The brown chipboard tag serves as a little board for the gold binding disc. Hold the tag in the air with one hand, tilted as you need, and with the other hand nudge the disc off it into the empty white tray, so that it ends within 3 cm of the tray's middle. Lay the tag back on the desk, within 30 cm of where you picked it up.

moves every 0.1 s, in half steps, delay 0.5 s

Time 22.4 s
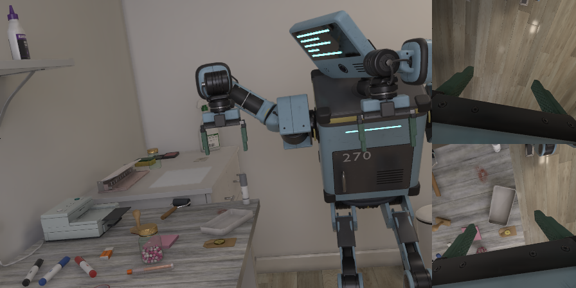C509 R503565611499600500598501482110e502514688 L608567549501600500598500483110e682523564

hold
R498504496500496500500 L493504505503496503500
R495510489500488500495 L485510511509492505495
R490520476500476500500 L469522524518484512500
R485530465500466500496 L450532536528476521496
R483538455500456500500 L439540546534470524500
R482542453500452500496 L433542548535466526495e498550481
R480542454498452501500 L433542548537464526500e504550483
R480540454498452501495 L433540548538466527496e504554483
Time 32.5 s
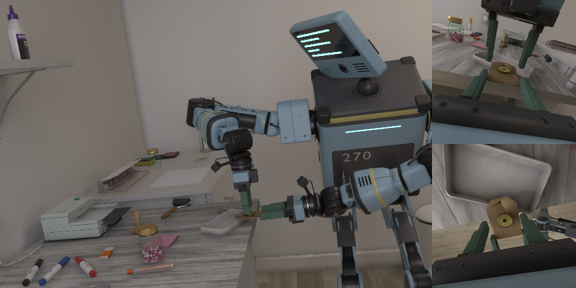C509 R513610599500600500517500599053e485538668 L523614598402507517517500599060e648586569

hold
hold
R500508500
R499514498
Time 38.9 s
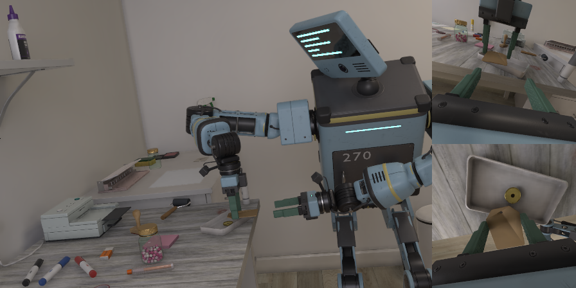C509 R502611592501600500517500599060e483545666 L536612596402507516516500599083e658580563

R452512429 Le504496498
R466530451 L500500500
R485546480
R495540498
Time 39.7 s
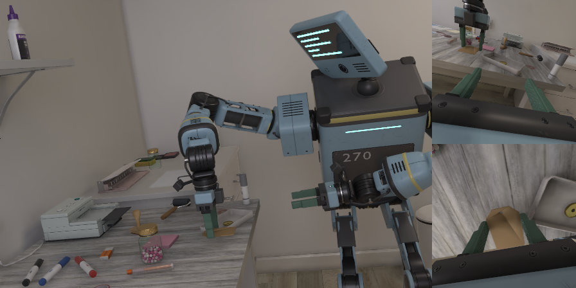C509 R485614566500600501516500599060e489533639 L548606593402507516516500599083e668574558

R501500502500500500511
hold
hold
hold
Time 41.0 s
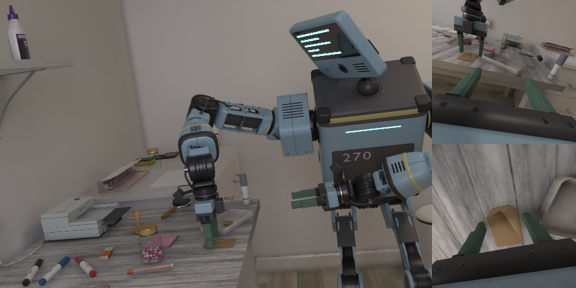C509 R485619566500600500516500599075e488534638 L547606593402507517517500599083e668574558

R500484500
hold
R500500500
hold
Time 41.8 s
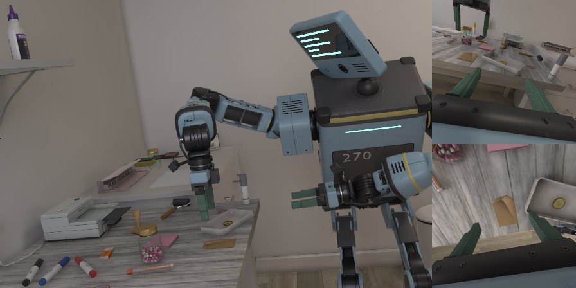C509 R485598566500600500516500599091e490528642 L547606593402507516517500599083e668574558

hold
hold
hold
hold
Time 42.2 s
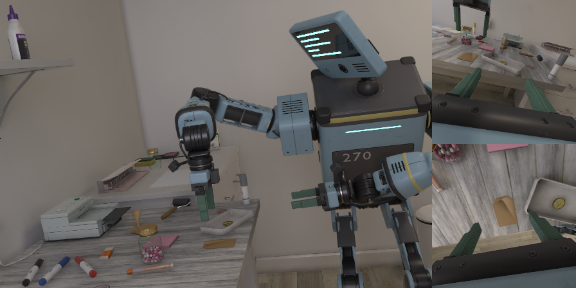C509 R485598566500600500516500599091e490528642 L547606593402507516517500599083e668574558

hold
hold
hold
hold
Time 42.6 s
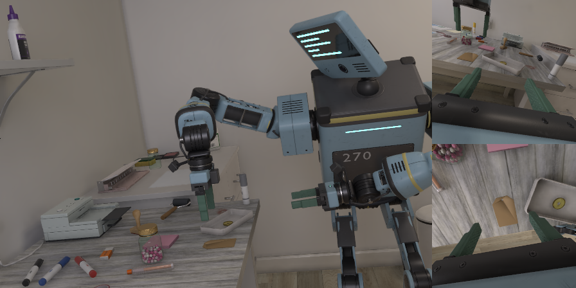C509 R485598566500600500516500599091e490528642 L547606593402507516517500599083e668574558

done
